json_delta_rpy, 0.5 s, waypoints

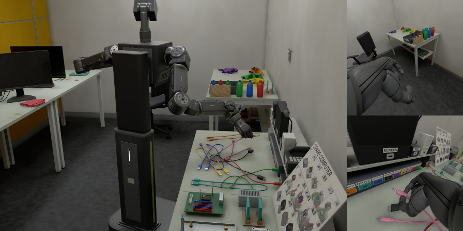R 91 -617 87, 34 -28 -90, -64 -77 0, 1, tips 17 28 91, 16 46 92, 6 37 53, -8 34 48, -18 34 43. L 423 300 262, 4 -50 -87, -100 -9 0, 20, tips 14 -17 91, 14 -62 91, 5 -36 62, -8 -34 55, -18 -33 50. Base. Camera -1662 -1147 812, 83 47 -31, 49 -87 -2

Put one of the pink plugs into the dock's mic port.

{"right": {"position": {"x": -109.7, "y": -81.2, "z": -8.0}, "rotation": {"roll": 0.2, "pitch": 0.8, "yaw": -22.2}, "grip": 0.00, "thumb": {"thumb_x": 1.9, "thumb_y": 26.2, "thumb_z": -21.0}, "index": {"index_x": 6.1, "index_y": -23.2, "index_z": -22.2}, "middle": {"middle_x": 0.0, "middle_y": 0.7, "middle_z": -0.7}, "ring": {"ring_x": 0.0, "ring_y": 1.2, "ring_z": -1.2}, "little": {"little_x": 0.2, "little_y": 0.1, "little_z": -0.4}}, "left": {"position": {"x": 0.0, "y": 0.1, "z": -0.2}, "thumb": {"thumb_x": 0.1, "thumb_y": 0.1, "thumb_z": -0.1}, "index": {"index_x": -0.2, "index_y": -0.1, "index_z": 0.3}, "middle": {"middle_x": 0.0, "middle_y": -0.3, "middle_z": 0.0}, "ring": {"ring_x": -0.1, "ring_y": -0.3, "ring_z": 0.0}, "little": {"little_x": 0.6, "little_y": 0.0, "little_z": -0.6}}}
